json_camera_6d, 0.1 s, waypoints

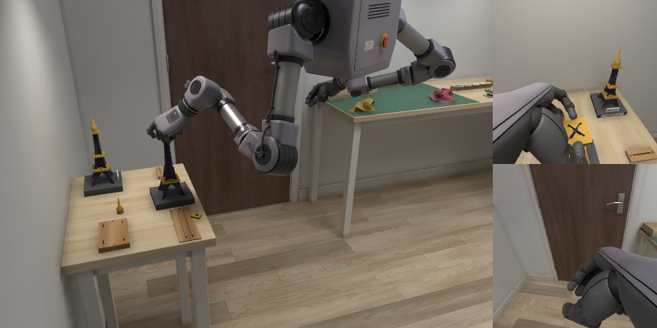R 276 -264 1802, -62 76 20, -20 -40 89, 19, tips 15 30 124, 22 63 126, 5 64 126, -11 40 66, -27 38 59. L -259 -85 1344, -18 57 80, 87 -28 40, 20, tips 16 -22 108, 23 -70 110, 5 -44 67, -12 -42 59, -28 -39 53. Base. Camera 700, -1 -91 -41
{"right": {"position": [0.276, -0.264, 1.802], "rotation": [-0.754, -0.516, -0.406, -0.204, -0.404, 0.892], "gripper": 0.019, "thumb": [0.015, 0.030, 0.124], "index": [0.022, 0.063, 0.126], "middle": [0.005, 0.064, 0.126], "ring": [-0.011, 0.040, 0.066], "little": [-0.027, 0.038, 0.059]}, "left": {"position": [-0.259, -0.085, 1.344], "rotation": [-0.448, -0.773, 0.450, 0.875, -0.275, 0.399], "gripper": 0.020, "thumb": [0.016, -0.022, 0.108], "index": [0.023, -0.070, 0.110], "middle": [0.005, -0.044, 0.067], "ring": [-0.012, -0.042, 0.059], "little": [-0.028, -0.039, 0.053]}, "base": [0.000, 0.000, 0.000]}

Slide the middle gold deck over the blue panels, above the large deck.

{"right": {"position": [0.276, -0.264, 1.802], "rotation": [-0.753, -0.512, -0.413, -0.214, -0.403, 0.890], "gripper": 0.019, "thumb": [0.015, 0.030, 0.124], "index": [0.022, 0.063, 0.126], "middle": [0.005, 0.064, 0.125], "ring": [-0.011, 0.040, 0.065], "little": [-0.027, 0.038, 0.059]}, "left": {"position": [-0.259, -0.062, 1.355], "rotation": [-0.443, -0.768, 0.463, 0.878, -0.268, 0.396], "gripper": 0.006, "thumb": [0.016, -0.025, 0.107], "index": [0.023, -0.066, 0.108], "middle": [0.005, -0.044, 0.066], "ring": [-0.012, -0.042, 0.059], "little": [-0.028, -0.040, 0.052]}, "base": [0.000, 0.000, 0.000]}
